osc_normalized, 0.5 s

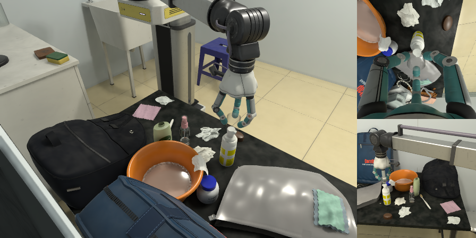R 471 865 938, 5 4 -100, -77 63 -1, 34, tips 0 -25 146, 22 12 146, -22 12 147. Camera 920 1086 1343, -55 -53 -64, -67 74 -3

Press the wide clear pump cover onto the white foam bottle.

[0.001, 0.002, -0.058, 0.000, 0.000, 0.000, 0.73, 0.000, 0.000, 0.000, 0.000, 0.000, 0.000, 0.000, 0.000, 0.000]
